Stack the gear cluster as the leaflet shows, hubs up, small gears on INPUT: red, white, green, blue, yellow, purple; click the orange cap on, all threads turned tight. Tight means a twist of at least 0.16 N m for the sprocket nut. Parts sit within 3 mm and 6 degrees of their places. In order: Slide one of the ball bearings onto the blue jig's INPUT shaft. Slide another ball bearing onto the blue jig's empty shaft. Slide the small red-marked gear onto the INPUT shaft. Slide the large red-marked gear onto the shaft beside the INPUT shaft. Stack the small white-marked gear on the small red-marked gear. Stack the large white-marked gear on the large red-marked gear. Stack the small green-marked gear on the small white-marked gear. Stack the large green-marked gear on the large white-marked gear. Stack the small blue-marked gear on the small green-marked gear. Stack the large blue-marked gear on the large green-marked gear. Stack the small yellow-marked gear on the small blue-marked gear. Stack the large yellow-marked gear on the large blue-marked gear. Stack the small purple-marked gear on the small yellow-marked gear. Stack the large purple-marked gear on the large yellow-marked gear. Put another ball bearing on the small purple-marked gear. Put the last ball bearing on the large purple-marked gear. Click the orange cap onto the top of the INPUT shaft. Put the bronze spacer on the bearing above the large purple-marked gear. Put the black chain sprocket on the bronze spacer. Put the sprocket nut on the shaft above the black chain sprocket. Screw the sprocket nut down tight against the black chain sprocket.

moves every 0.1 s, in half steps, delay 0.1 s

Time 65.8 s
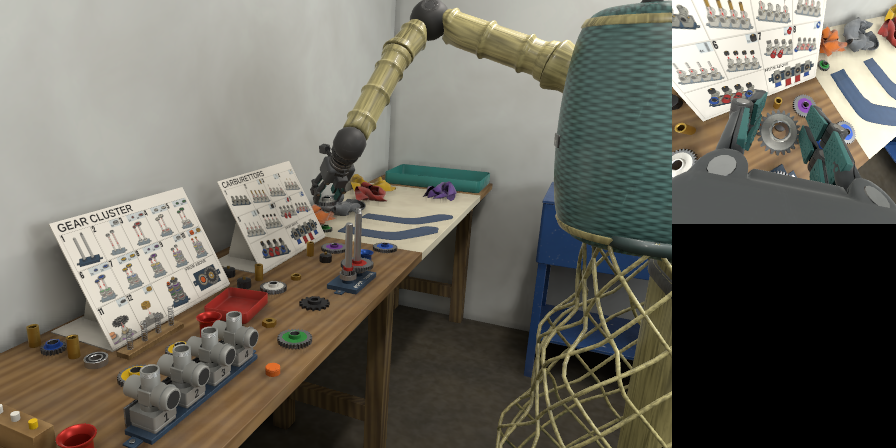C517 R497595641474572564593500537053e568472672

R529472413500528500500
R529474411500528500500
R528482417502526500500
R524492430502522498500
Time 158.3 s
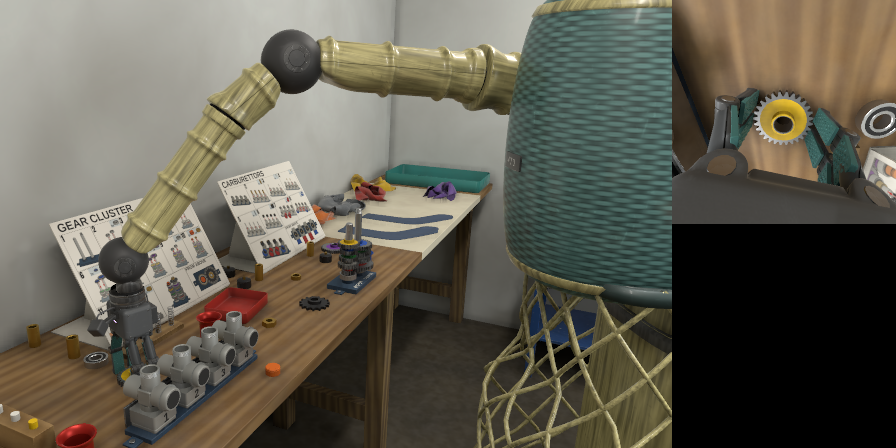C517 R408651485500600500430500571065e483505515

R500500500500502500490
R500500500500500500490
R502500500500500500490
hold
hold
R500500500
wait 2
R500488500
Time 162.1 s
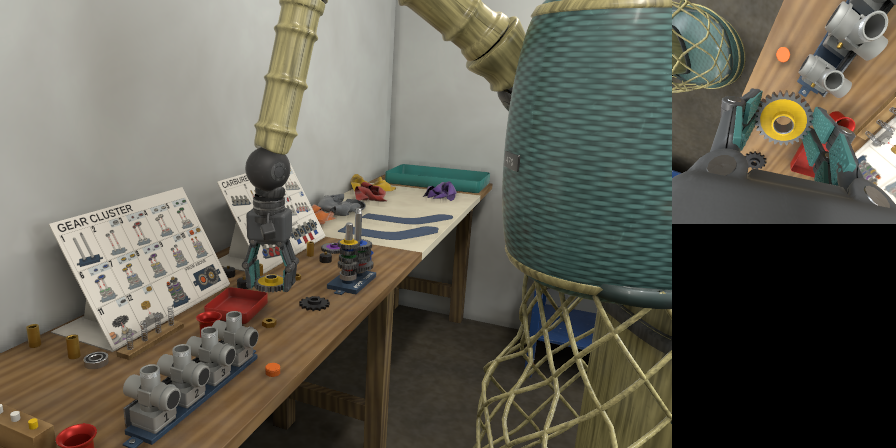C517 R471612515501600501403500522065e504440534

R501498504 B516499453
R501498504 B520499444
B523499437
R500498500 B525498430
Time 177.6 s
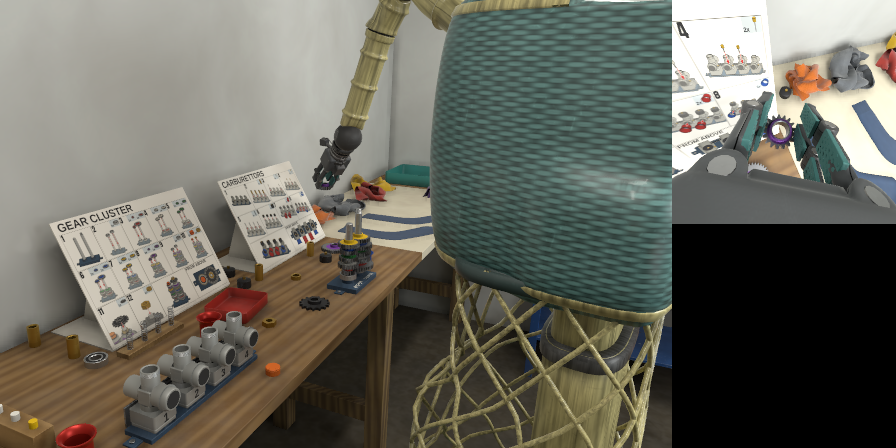C517 R496603708470572563591501542038e545449645

R546552428500532498500e438524465
R539544437500528498500
R532540445500522498500
R524530456500518500500
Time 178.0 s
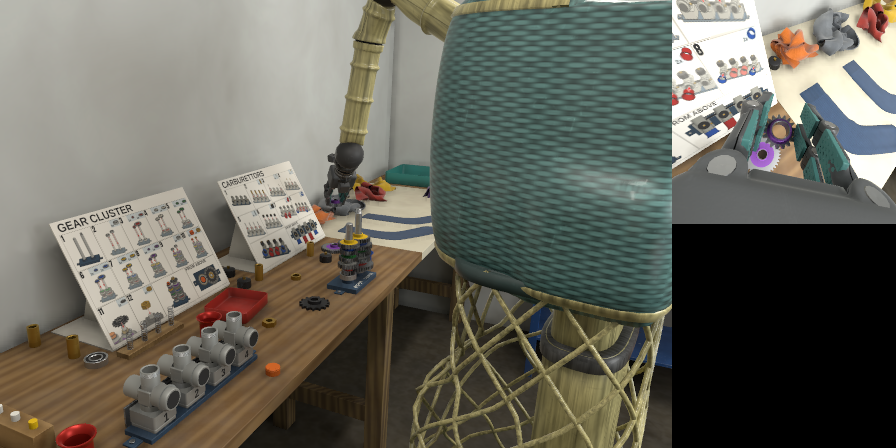C517 R504613695484572568597500523038e534454638

R519524467500514500500
R513516478500510500500
R508508487500506500500
hold
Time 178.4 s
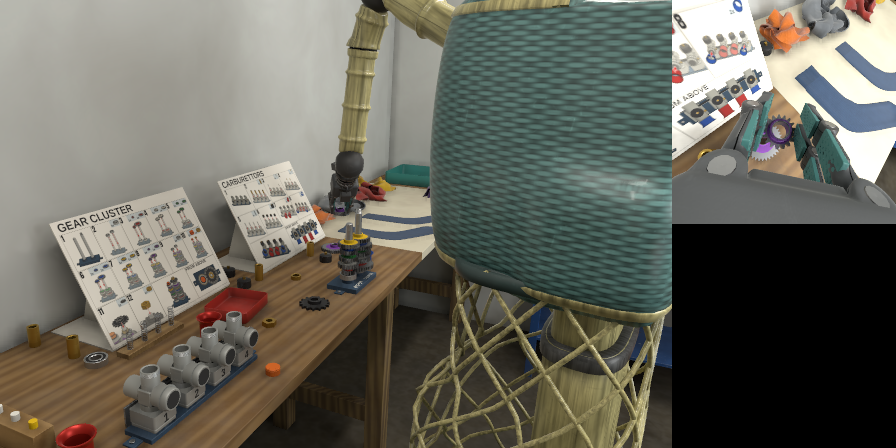C517 R507617690490572569599500515038e530457637

R501500496
hold
hold
B499500501
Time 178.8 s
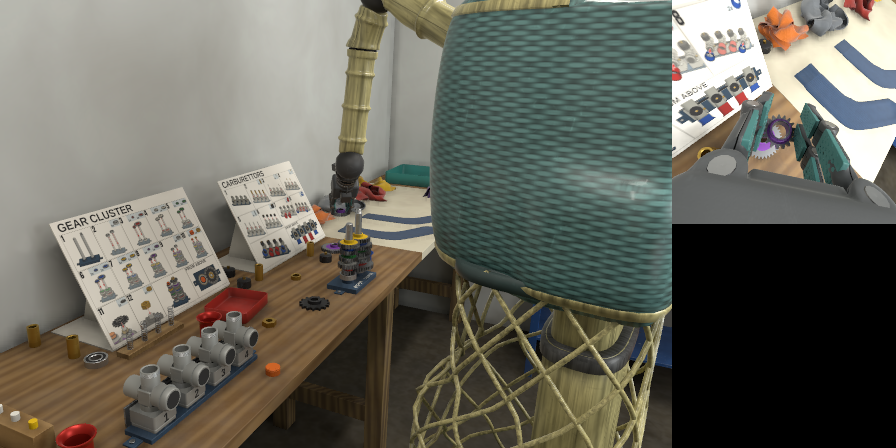C517 R508617689490572569599500515038e530457637

B494500509
B483500525
R499496496 B472499542
R499492492 B463498556
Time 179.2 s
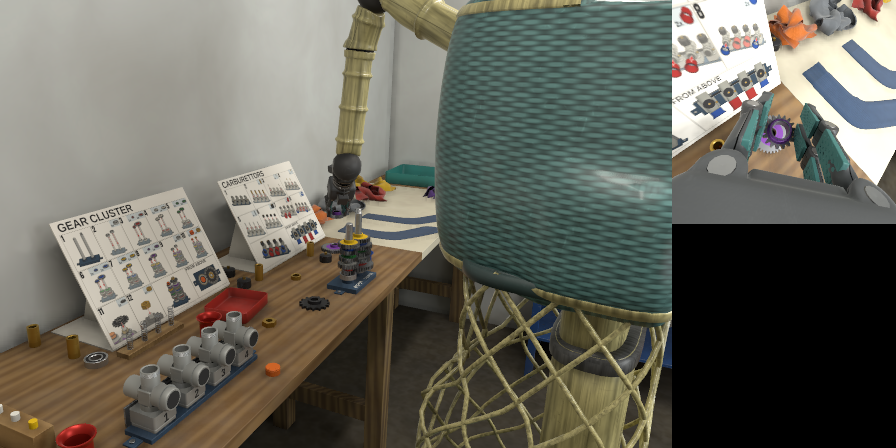C517 R501618680485572568598500522038e527457628

B457497563
R499498494 B454497566
B455497562
R502500502 B461498554
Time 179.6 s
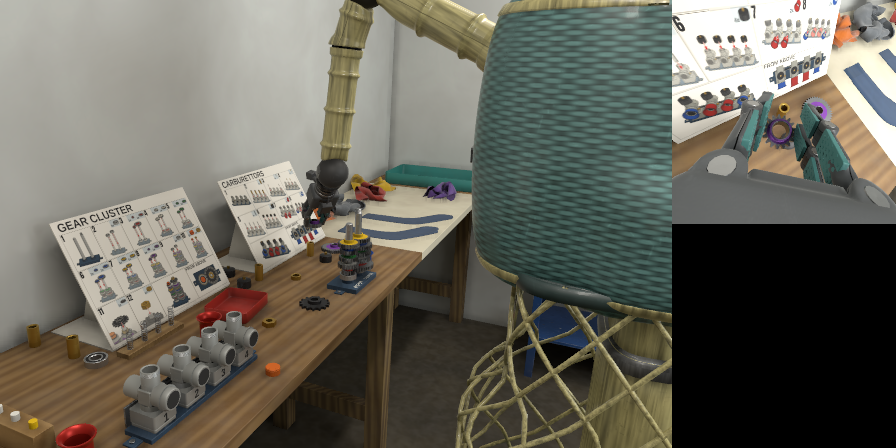C517 R484617647472572564592500540038e520457602

B469499542
R498500502 B480499527
R499502504 B492500512
R501504506
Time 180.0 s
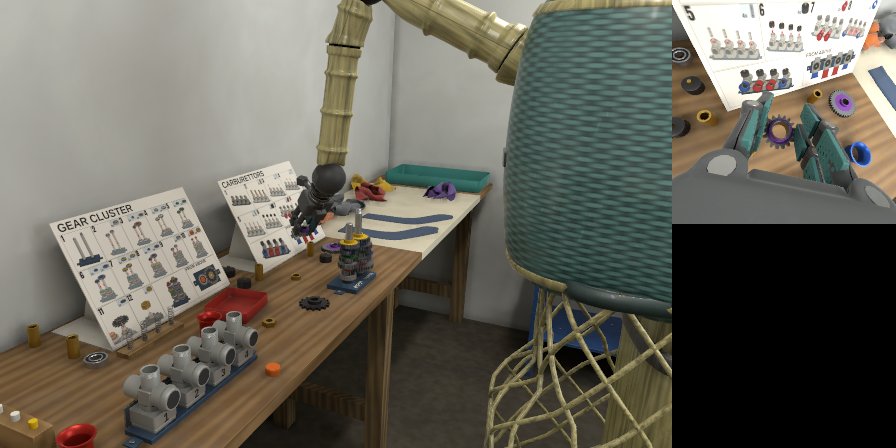C517 R480616632466571561588500548038e519457590

hold
hold
hold
hold
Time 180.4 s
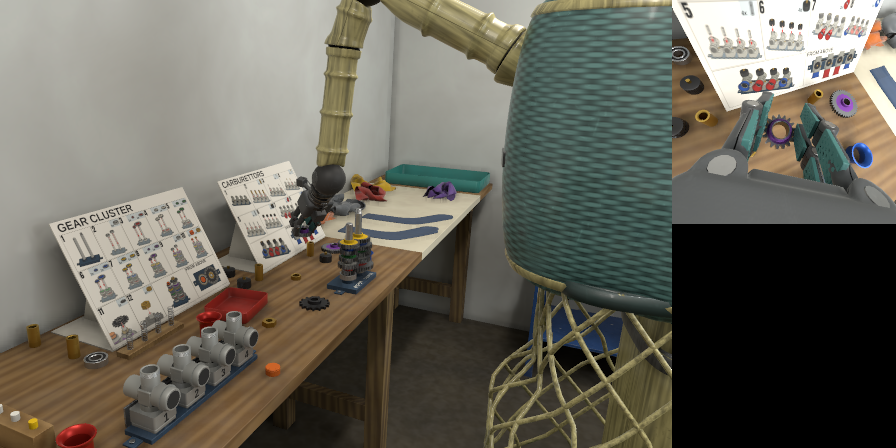C517 R480617632467572561588500548038e520457591

hold
hold
R500498500
hold
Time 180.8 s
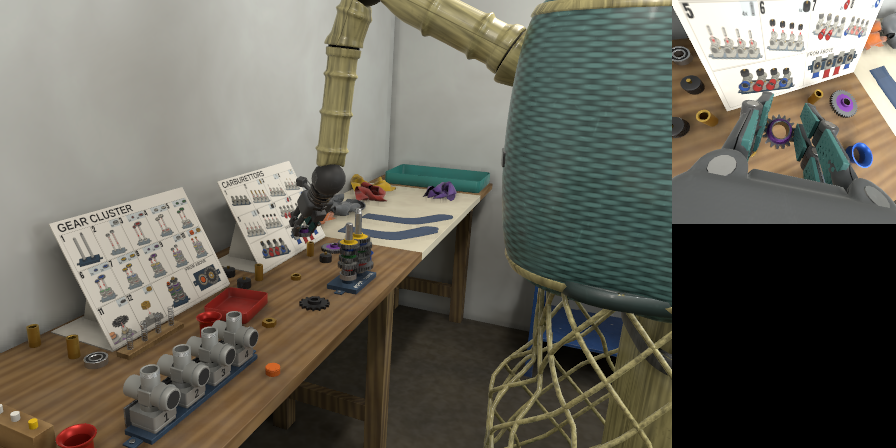C517 R480617633467572561588500548038e520457591

R504496497
R509492495500504500500
R519480489500508500500
R535460477500514500500
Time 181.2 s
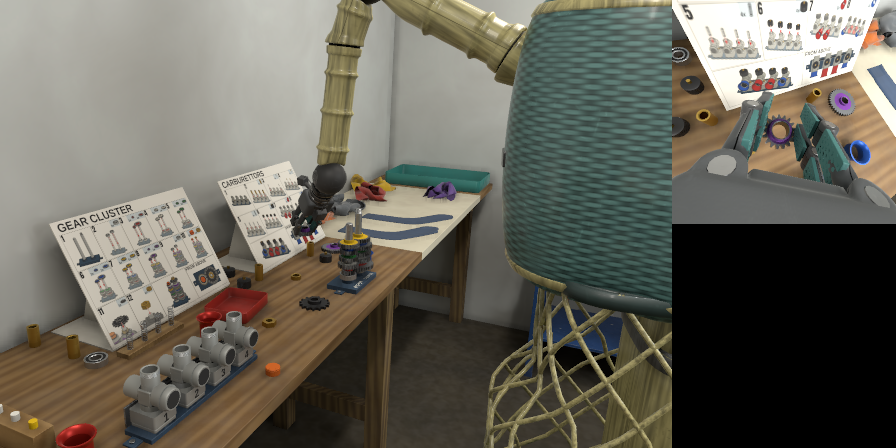C517 R482615631468572562589500546038e520455589

R552444468500522500500
R563434460502526500500
R569428459502528498500
R571428459500530498500
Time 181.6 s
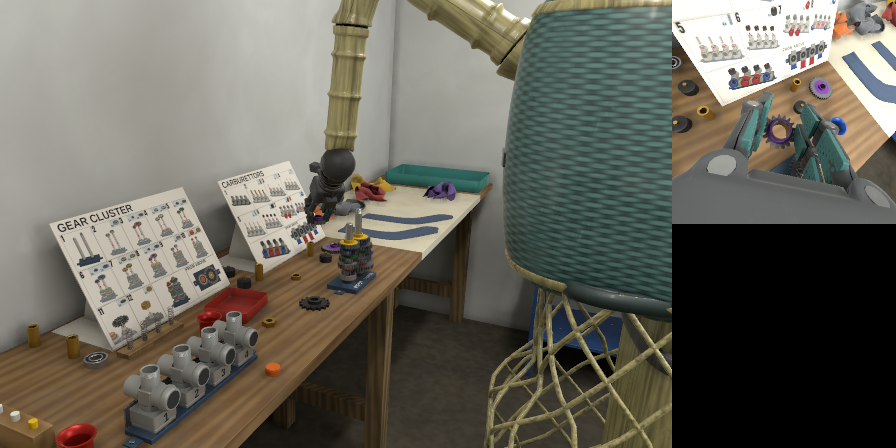C517 R495602624479572567596500530038e525442579

R570434457500532500500
R574452456500534500500e526454456
R574472456500532498500e515472467
R565498460500528498500e501494478
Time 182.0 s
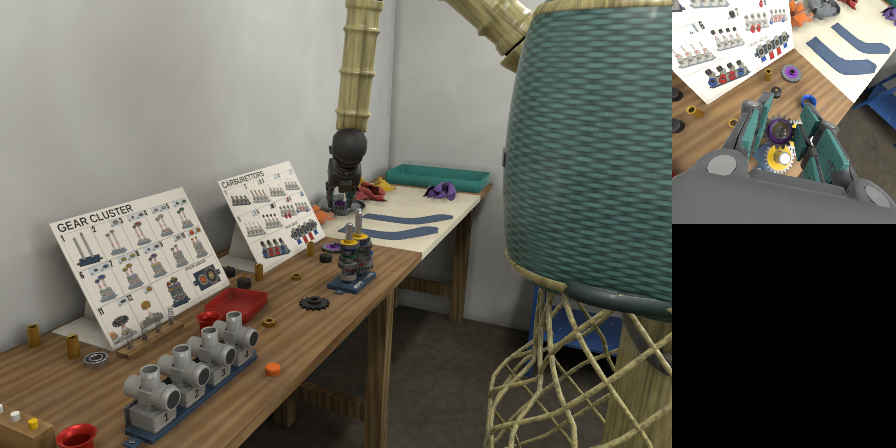C517 R510591614495572569600500507038e530431569

R556516467502524498500
R543524475500520500500
R531522479500514500500
R522516487500510500500
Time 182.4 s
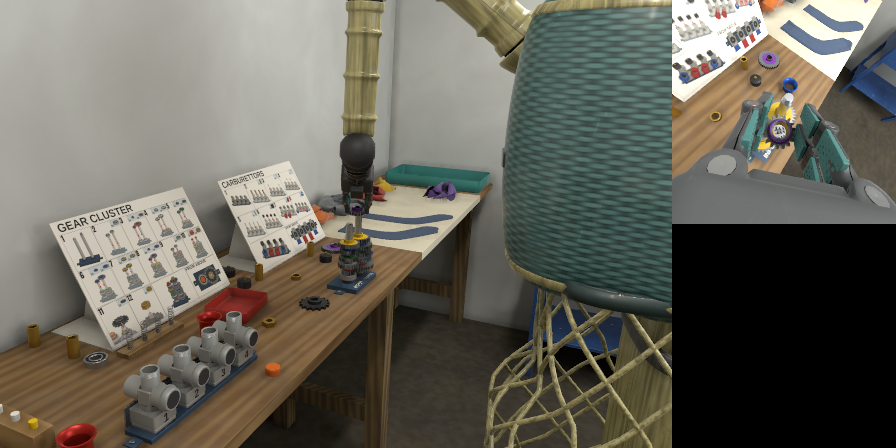C517 R520595608505572569600500492038e527434567

R513508492
R504504497
R502502498
hold
